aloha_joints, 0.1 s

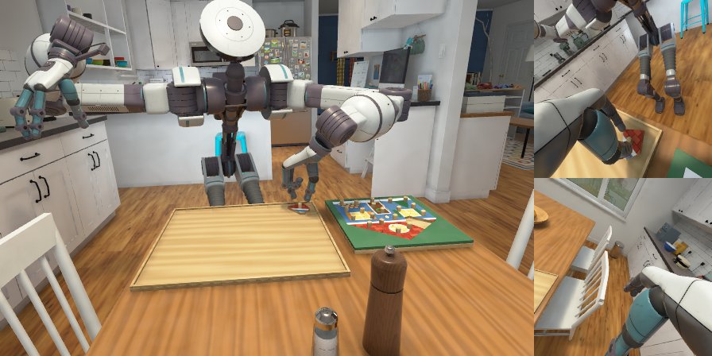R joints 119 100 -56 129 -105 93 -119, 519 -537 312, 0 0 -100, 82 -57 0, 119, tips 21 -14 152, 30 130 154, 6 130 155. L joints 118 44 -88 106 121 -81 -79, 600 87 61, -1 1 -100, 74 67 0, 12, tips 22 -35 153, 23 -81 155, 9 -54 93. Torso joints 291. Base. Camera 1424 -269 407, -91 28 -31, 30 95 -4
[2.064, 0.770, -1.543, 1.848, 2.103, -1.407, -1.386, 0.10, 0.022, -0.035, 0.153, 0.023, -0.081, 0.155, 0.009, -0.054, 0.093, 2.068, 1.737, -0.975, 2.258, -1.833, 1.628, -2.074, 1.00, 0.021, -0.014, 0.152, 0.030, 0.130, 0.154, 0.006, 0.130, 0.155, 0.291, 0.000, 0.000, 0.000]

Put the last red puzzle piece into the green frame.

[2.058, 0.770, -1.544, 1.847, 2.099, -1.403, -1.388, 0.10, 0.022, -0.035, 0.153, 0.023, -0.081, 0.155, 0.008, -0.054, 0.092, 2.068, 1.737, -0.975, 2.258, -1.833, 1.628, -2.074, 1.00, 0.021, -0.014, 0.152, 0.030, 0.130, 0.154, 0.006, 0.130, 0.155, 0.291, 0.000, 0.000, 0.000]
